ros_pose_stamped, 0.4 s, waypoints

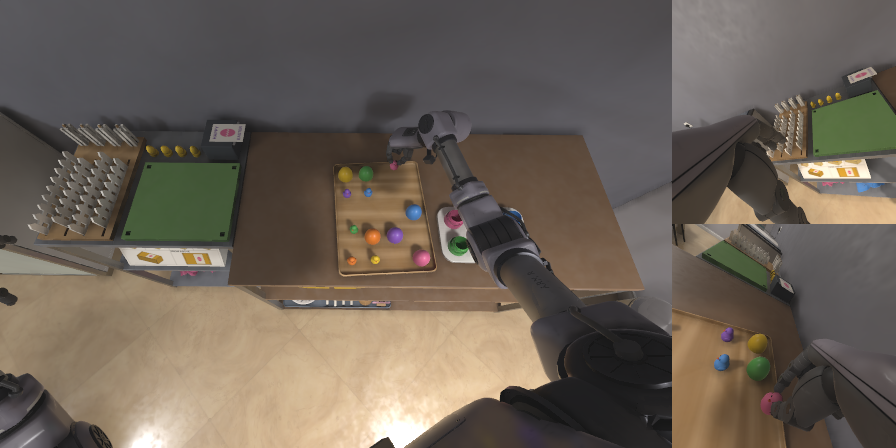R 581 -454 102, 0 -1 -100, 86 52 0, 3, tips 15 33 125, 21 58 126, 5 44 68, -11 41 61, -27 38 56. L 594 426 366, 0 0 -100, -100 0 0, 96, tips 15 12 123, 26 -105 124, 5 -106 125, -16 -106 122, -40 -102 103. Camera 210 -28 851, 33 -19 -92, -49 -87 0
right_pose: {position: {x: 0.5810, y: -0.4544, z: 0.1017}, orientation: {x: 0.492, y: 0.871, z: -0.002, w: 0.003}}
right_gripper: {position: 0.0027}
right_thumb: {thumb_x: 0.0148, thumb_y: 0.0334, thumb_z: 0.1247}
right_index: {index_x: 0.0214, index_y: 0.0585, index_z: 0.1264}
right_middle: {middle_x: 0.0050, middle_y: 0.0436, middle_z: 0.0684}
right_ring: {ring_x: -0.0115, ring_y: 0.0410, ring_z: 0.0606}
right_little: {little_x: -0.0273, little_y: 0.0385, little_z: 0.0555}
left_pose: {position: {x: 0.5942, y: 0.4258, z: 0.3659}, orientation: {x: 0.707, y: -0.707, z: 0.000, w: 0.000}}
left_gripper: {position: 0.0960}
left_thumb: {thumb_x: 0.0150, thumb_y: 0.0120, thumb_z: 0.1231}
left_index: {index_x: 0.0259, index_y: -0.1054, index_z: 0.1244}
left_middle: {middle_x: 0.0050, middle_y: -0.1062, middle_z: 0.1253}
left_ring: {ring_x: -0.0161, ring_y: -0.1063, ring_z: 0.1217}
left_little: {little_x: -0.0397, little_y: -0.1020, little_z: 0.1032}

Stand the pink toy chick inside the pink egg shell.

right_pose: {position: {x: 0.4387, y: -0.5043, z: 0.1110}, orientation: {x: 0.428, y: 0.904, z: -0.002, w: 0.000}}
right_gripper: {position: 0.0000}
right_thumb: {thumb_x: 0.0159, thumb_y: 0.0394, thumb_z: 0.1234}
right_index: {index_x: 0.0215, index_y: 0.0527, index_z: 0.1247}
right_middle: {middle_x: 0.0050, middle_y: 0.0436, middle_z: 0.0683}
right_ring: {ring_x: -0.0114, ring_y: 0.0410, ring_z: 0.0605}
right_little: {little_x: -0.0271, little_y: 0.0386, little_z: 0.0555}
left_pose: {position: {x: 0.5937, y: 0.4257, z: 0.3656}, orientation: {x: 0.707, y: -0.707, z: 0.000, w: 0.000}}
